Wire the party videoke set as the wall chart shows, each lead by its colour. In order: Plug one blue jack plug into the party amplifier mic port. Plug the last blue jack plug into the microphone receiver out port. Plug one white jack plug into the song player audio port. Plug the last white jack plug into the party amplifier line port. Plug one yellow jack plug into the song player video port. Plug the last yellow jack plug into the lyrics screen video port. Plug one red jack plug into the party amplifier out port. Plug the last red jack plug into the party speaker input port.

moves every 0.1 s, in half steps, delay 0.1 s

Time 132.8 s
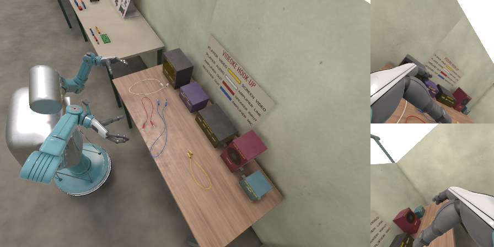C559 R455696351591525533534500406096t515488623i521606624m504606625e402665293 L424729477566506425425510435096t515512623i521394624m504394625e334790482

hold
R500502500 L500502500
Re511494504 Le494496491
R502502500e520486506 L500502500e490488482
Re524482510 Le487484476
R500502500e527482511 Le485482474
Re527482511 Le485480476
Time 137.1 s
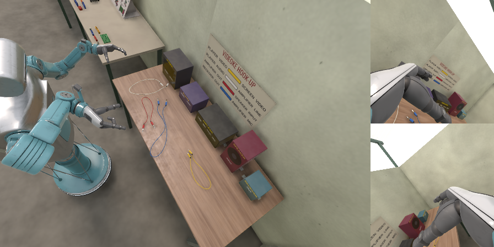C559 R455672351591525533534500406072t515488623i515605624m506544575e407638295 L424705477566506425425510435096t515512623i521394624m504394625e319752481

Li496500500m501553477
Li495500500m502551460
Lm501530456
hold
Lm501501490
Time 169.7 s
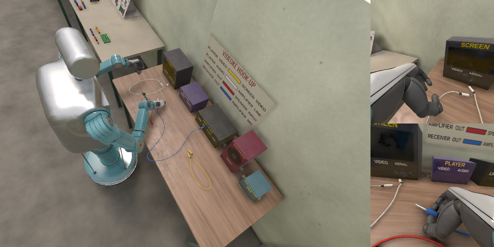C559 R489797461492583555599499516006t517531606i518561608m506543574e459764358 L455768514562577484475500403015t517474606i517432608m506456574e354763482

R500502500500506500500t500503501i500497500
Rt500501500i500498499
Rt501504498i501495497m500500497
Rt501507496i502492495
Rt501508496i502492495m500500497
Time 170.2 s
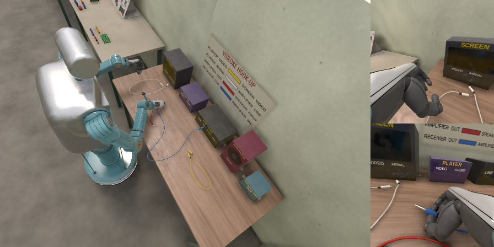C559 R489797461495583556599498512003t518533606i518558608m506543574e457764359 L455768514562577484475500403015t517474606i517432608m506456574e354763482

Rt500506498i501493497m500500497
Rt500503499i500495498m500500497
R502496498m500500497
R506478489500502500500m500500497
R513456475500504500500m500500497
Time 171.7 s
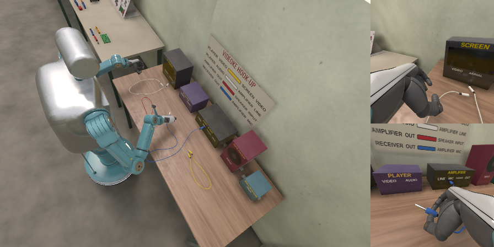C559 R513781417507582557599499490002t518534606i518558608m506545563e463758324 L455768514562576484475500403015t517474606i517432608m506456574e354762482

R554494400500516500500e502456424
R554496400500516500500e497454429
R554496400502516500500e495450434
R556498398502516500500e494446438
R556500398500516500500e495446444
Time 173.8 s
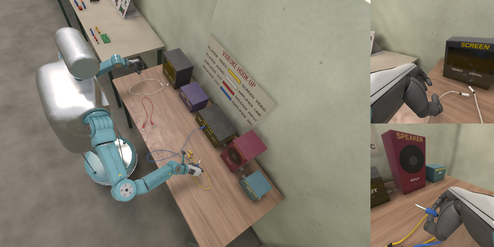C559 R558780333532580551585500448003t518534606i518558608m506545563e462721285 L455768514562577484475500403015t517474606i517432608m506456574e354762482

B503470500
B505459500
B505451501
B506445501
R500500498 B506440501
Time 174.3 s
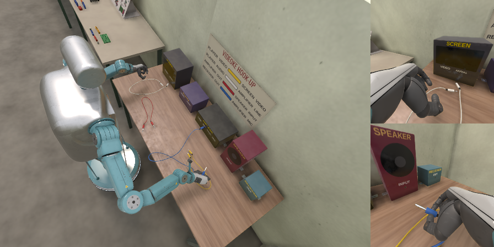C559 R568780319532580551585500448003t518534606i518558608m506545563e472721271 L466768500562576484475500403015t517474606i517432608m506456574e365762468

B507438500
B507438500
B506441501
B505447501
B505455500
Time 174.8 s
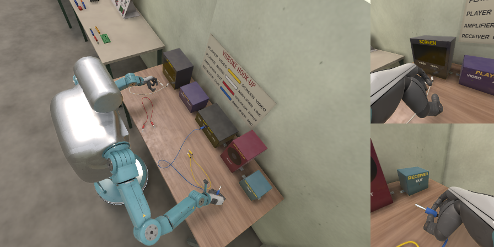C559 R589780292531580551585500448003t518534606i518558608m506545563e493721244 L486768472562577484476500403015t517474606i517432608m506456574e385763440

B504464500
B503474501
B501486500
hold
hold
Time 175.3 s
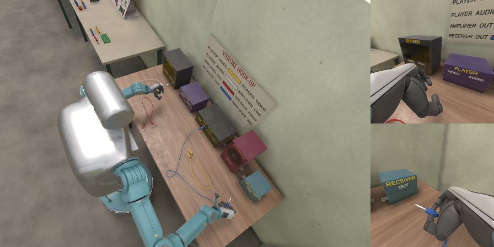C559 R600780277531580552585500448003t518534606i518558608m506545563e504721229 L497767458562577485476500403015t517474606i517432608m506456574e396763425

hold
hold
hold
hold
hold
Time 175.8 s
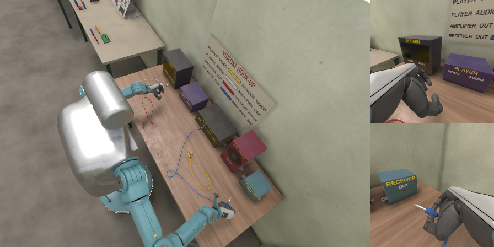C559 R600780277532580551585500448003t518534606i518558608m506545563e504721229 L497768458562577484476500403015t517474606i517432608m506456574e396762426

hold
R514506508500512500500
R532514516500526500500
R548520527500538500500
R556524536500544500500
R554520536500542500500i501493496
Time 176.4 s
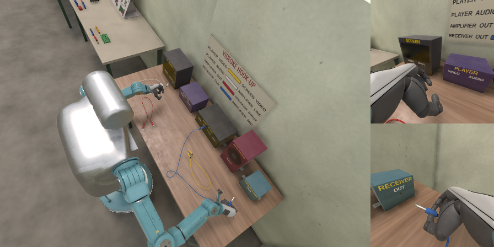C559 R606782280540580545575500434003t518534606i518558608m506545563e507732237 L497768458562577484476500403015t517474606i517432608m506456574e396762425

R547516532500536500500t500505498
R533512522500526500500t499504499
R521510514500518500500t499505498
R512504508500510498500t500503499i501495498
hold
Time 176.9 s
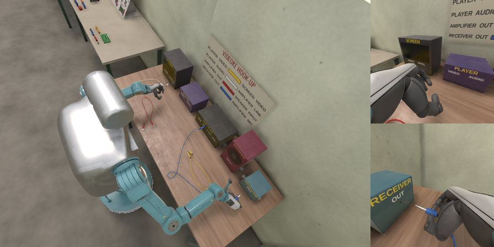C559 R618786287551580532553501415003t517534606i518557608m506545563e516745257 L497768458562577484476500403015t517474606i517432608m506456574e396763425

R500502500
Ri501495497
hold
R500500500500502500500
hold
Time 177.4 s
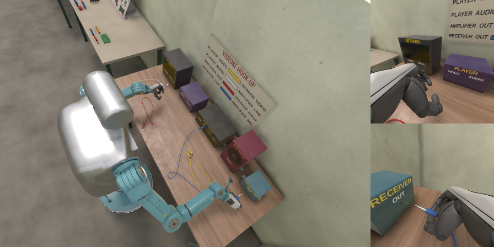C559 R618787287552580531552500414003t517533607i518557608m506545563e516746259 L497768458562577484476500403015t517474606i517432608m506456574e396762425

hold
hold
R509500504497502507500
R516500509492504514500
R526500517489506518500
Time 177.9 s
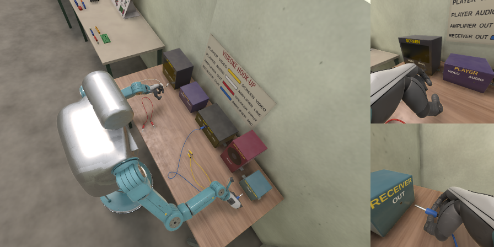C559 R619787288550582529550500413003t517533607i518557608m506545563e517746260 L497768458562577484476500403015t517474606i517432608m506456574e396762425

R531502523488508521500
R530500521489508518500t501504498
R524498518492506514500i501495498
R514498510495504507500
R505500505t500504498
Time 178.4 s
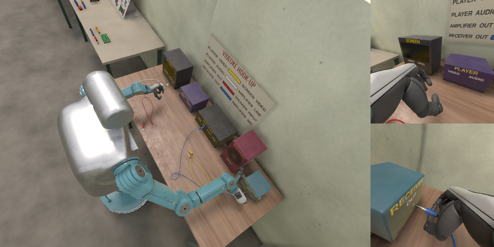C559 R626787292538591519545500411003t518533607i519557608m506545563e528742275 L497768458562577484476500403015t517474606i517432608m506456574e396763425

hold
hold
hold
R502500500
R502498502498500502500
R505498503
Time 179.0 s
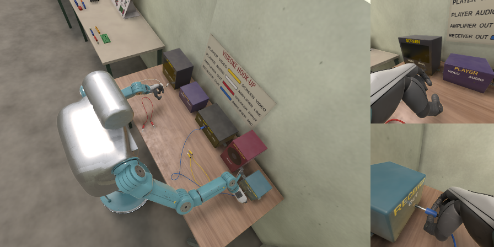C559 R626787292538591518544500410003t518533607i519557608m506545563e529741277 L497768458562577484476500403015t517474606i517432608m506456574e396762425

R507500505
R509500506500500502500
R509500506
R509500506
R507500503
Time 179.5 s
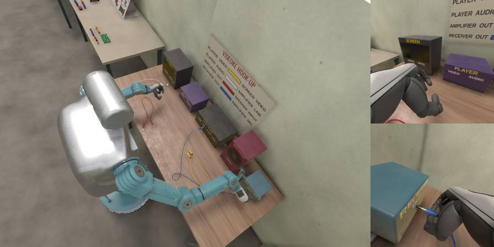C559 R628787294536592518544500410003t518533607i519557608m506545563e532739280 L497768458562577484476500403015t517474606i517432608m506456574e396762425

hold
hold
Rt501504497
R502500502504500491500t501507496i501493496m500500501
R505500503509500482500t501508495i501491495
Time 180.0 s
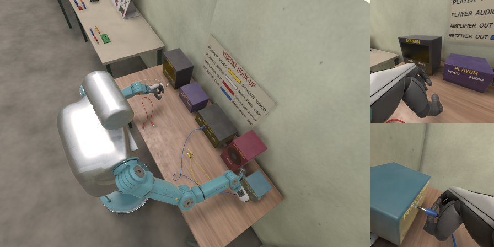C559 R629787294536592518544500410003t518534606i519557608m506545563e532739281 L497768458562577484476500403015t517474606i517432608m506456574e396762425

R505500503512498475500t501509496e480516471
R507500503513498475500i502491496m500500499
R507500505511500482500t501509496i502489495
R510500508t502511494i502488493
R514498510t503513493i503486492
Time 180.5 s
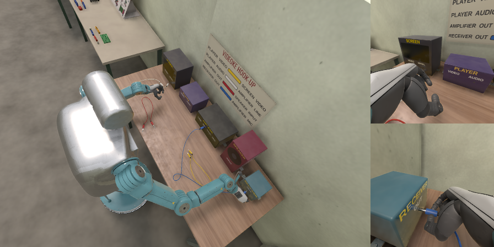C559 R631787294552582526545500411002t517534606i518557608m506545563e527743276 L497767458562577484476500403015t517474606i517432608m506456574e396762425

R514496511t503515492i503484491
R512496512t503517491i503483490
R513496514t504518490i504482489
R513494516
R516494519
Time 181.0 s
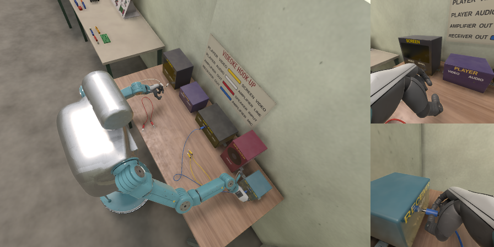C559 R632787296552581526544500410001t516535605i519556608m506545562e529742279 L496767458562576484476500403015t517474606i517432608m506456574e396762425

R516494521
R516494521
R514494518
hold
hold
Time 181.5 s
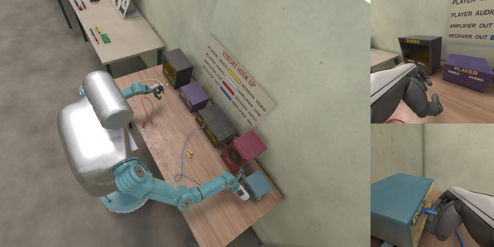C559 R635787297552581526544500410001t517535605i519557608m506545562e530741282 L497767458562577484476500403015t517474606i517432608m506456574e396762425

R504494509t502513493i503486492
R503496506t501505498i501495498
R503496506t500499500i500499500
Ri500501500
R501496506t500498499
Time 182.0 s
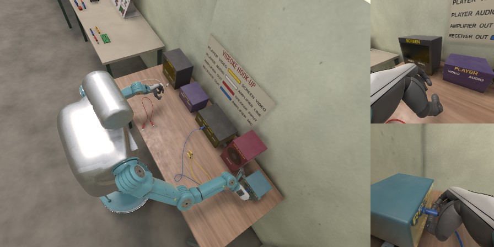C559 R635787297553581526544500410002t516534606i518558608m506545562e530741281 L496768458562576484476500403015t517474606i517432608m506456574e396762425

R499496504t500497500i500501499
Rt500494500i499505498m500499502
Rt501495501i500507498m500499506
Ri499506499
Ri500502501m500500506
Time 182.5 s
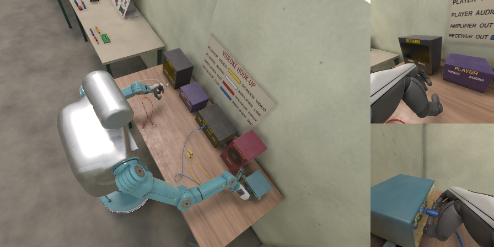C559 R635786298553581527545500411011t516528605i518564607m506544565e530741281 L497768458562577484476500403015t517474606i517432608m506456574e396762425

Rm500500506
Ri500499500m500500502
R500500500t500499501i500501500m500500503
R491486494t500498501m500500503 L498504513500504500500
R477466488t500498500m500500504 L496508529500508502500
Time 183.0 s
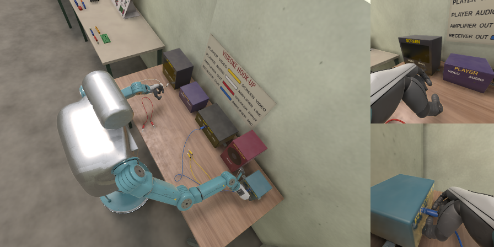C559 R634786298552581526545500411013t517527606i517567608m506544571e530741281 L497768458562577484476500403015t517474606i517432608m506456574e396762425

R455452497500494498500 L489512551501512504500
R433450513500484498500m500499500e465510423 L489514567501516506500
R419460534502472500500m500500499 L486516576503518506500
R413474554502466500500 L486516576503518504500
R410482562502464498500 L486518576503518504500
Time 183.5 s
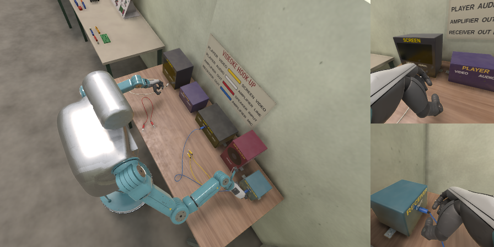C559 R621775300550580532554500416015t517525606i517568608m506543574e522744265 L494771472557579478464500407015t517474606i517432608m506456574e392756436

R411486564502462498500e466500452 L487518578503518504500
R413488564504462499500e471494457 L486518576503516506500
R413488566504462499500e477494464 L486518576503516506500
R413488568504460499500e480494469 L486518576503518504500
R411490568502460500500e483494477 L486518576503518504500
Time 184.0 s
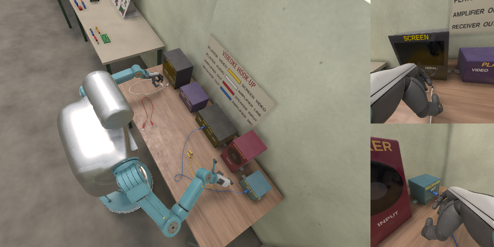C559 R596771318538579549579499439015t517525606i517568608m506544574e513744253 L490776493549582471449500414015t517474606i517432608m506456574e391745449

R413490568502462500500e486494482 L486516576503518506500
R413490566504462499500 L486518576503518506500
R429492554504468499500 L488516563505514503500
R449494540502476502500 L492512544505510503500
R470496524502486502500 L495508525503506504500
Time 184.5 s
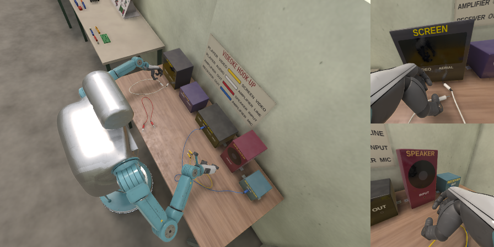C559 R573768336520577560595499469015t517525606i517568608m506544574e509743249 L487781512542584465436500423015t517474606i517432608m506456574e403738457

R486498511502494500500 L498504513
hold
L500500500500500500500
hold
hold
L508514490500502500500
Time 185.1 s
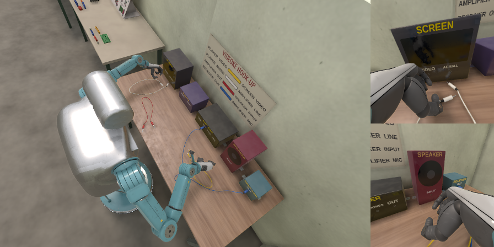C559 R569768340516576562597500475015t517525606i517568608m506544574e509744249 L486782516539585465433500425015t517474606i517432608m506456574e407737458

L520530478500506500500
L528548468500506500500
L528560468500506500500
L520556476
L510542488500502500500
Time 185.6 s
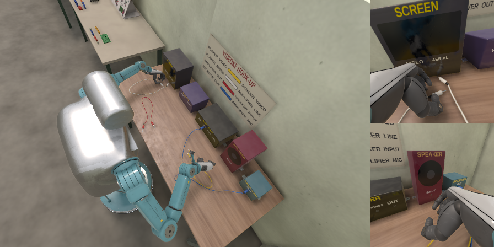C559 R569768340516577562597500475015t517525606i517568608m506544574e509744249 L492793509538585463430500429015t517474606i517432608m506456574e411741456

L503524495
hold
L500502500
hold
hold
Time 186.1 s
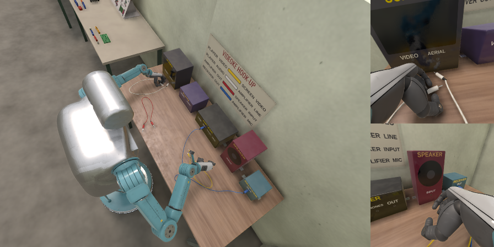C559 R569768340516576562597500475015t517525606i517568608m506544574e509743249 L493797508538585463430500429015t517474606i517432608m506456574e414743454

Lt500498500i500503500
Lt501495500i501505500
L500502500502500500500i501505500
Lt500497500i500505500
Lt500498500i501505500
L500502500502500498500i501505500
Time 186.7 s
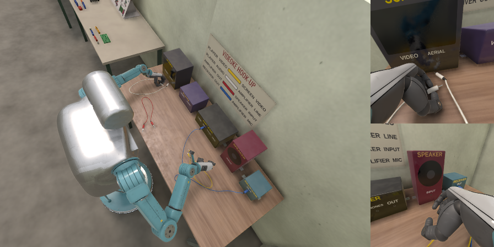C559 R569768340516576562597500475015t517525606i517568608m506544574e509743249 L493797508538585463430501429007t518469606i518438608m506456574e414743454

Lt500498500i501505500
L500502500t499497500i500505500
Lt499496500i499500500
R500500502 Lt499498500
Lt500498499i501504498m500500499
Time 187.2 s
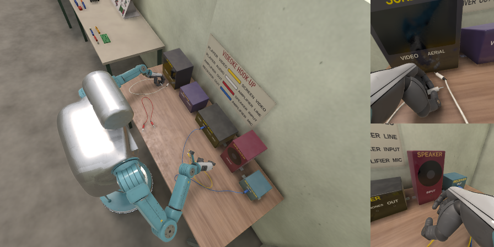C559 R569768339516576562597500475015t517525606i517568608m506544574e509743249 L493797508539585464430502429002t518466606i518443608m506456574e414743454

Lt500496497i501508496m500500497
Lt501493496i502510495
Lm500500497
L498498498t500494498i501507497m500500497
L486480489t500497499i501504499m500500497
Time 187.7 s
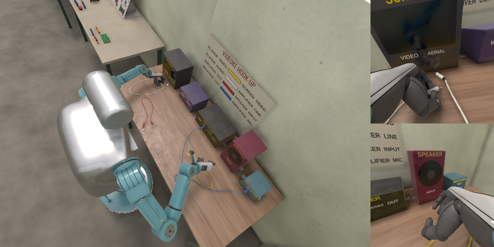C559 R569768340516576562597500475015t517525606i517568608m506544574e509744249 L492797508539585464430502429000t518465606i519445607m506456571e414743454

L473460477500498500500i501504498m500500497
L469442455500490500500t500496498m500500497
L473436434498484498500t500495497i501506496m500500497
L491442412496476499500t500494497i501507496m500500497
L516454393495466497500t500493496m500500497e447526455
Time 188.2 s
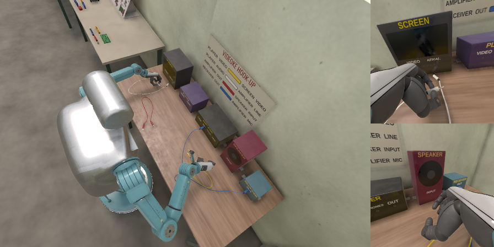C559 R569768340516576562597500475015t517525606i517568608m506544574e509744249 L486785497541585468437501423000t518466606i519445608m507456566e394743452

L537470387497460494500t500492496i501508495m500499498e493564432
L550482390497456494500t501491496i502509495m500499498
L559494395497452496500
L566502400499452496500
L573508402499450496500t501491495
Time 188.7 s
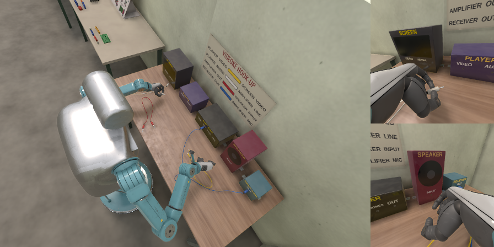C559 R569768340516577562597500475015t517525606i517568608m506544574e509744249 L498780468554583485472500404000t518466606i520445608m507455563e395759433

L577512406499448496500e609540399
L583514411499442496500e610514436
L588518420501438496500e622494466
L583518443501440496500e624480478
L569516468502448498500e614470480
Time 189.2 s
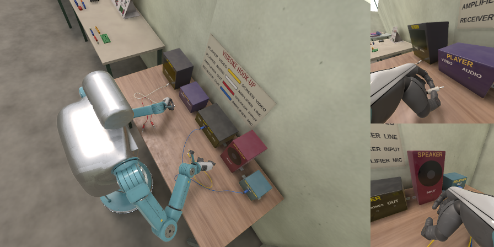C559 R569768340516577562597500475015t517525606i517568608m506544574e509744249 L519784445558581514524500403000t518465606i521445608m507455562e424767411

L551512488502460500500e588468491
L535510499500474500500e560472505
L519508504500486498500e535482512
L509504504498492498500t501494497i499506497e515490513
Lt501496498i499504498
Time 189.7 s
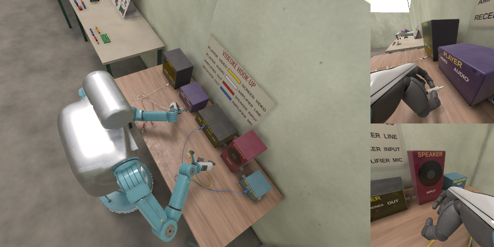C559 R569768340516577562597500475015t517525606i517568608m506544574e509744249 L530787443552580531550500413000t518465606i520445608m507455562e445760409

hold
hold
hold
hold
L509500506499498504500
L521500514497498507500e531478514
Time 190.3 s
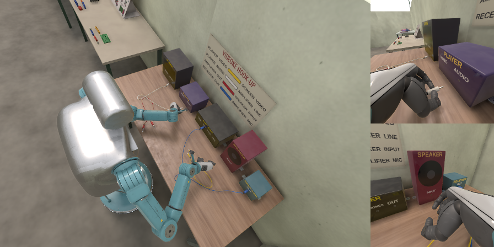C559 R569768340516576562597500475015t517525606i517568608m506544574e509744249 L530787444552580530551500414000t519466606i519445608m507455562e446760410

L532498520494496509500e545464524
L535496524492496512500e552458525
L532496518494498509500e544462518
L523498514497498505500t500495497i501505497e531472512
L512498508t500496498i500504498e516482509
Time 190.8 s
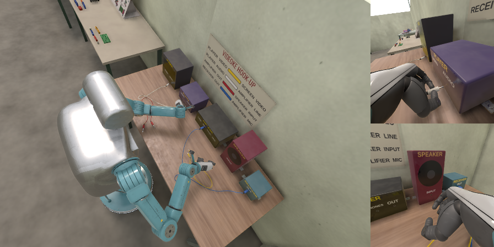C559 R569768340516577562597500475015t517525606i517568608m506544574e509744249 L538786449544585528553500415000t519466606i519445608m507455562e457751415

L505500503e506490509
Li501504498e501496506
hold
hold
hold
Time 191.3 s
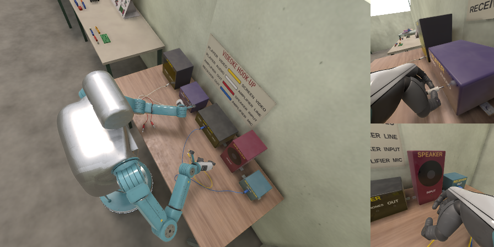C559 R569768340516576562597500475015t517525606i517568608m506544574e509744249 L539786449544586528554500416000t518466606i519445608m507455562e459748417

L502498502
L504498501500500502500e507492507
L507498503e510490510
L509500506e510490508
L509502506498500500500e509490504
